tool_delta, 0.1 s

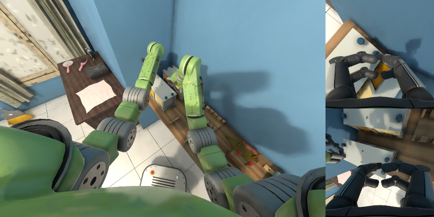R 74 501 498, -15 88 44, 71 41 -57, 0, tips 0 0 147, 18 11 108, -18 11 108, -18 -11 108. L -74 549 703, -14 88 45, 24 -41 88, 0, tips 0 0 147, 18 -11 108, -18 -11 108, -18 11 108. Base. Camera 1549, 0 84 55, 100 0 0

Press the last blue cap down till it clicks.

R493510490i500500500m500500500r500500500 L501492491497499500500t500499500i500500500m500500500r500500501 B500500500
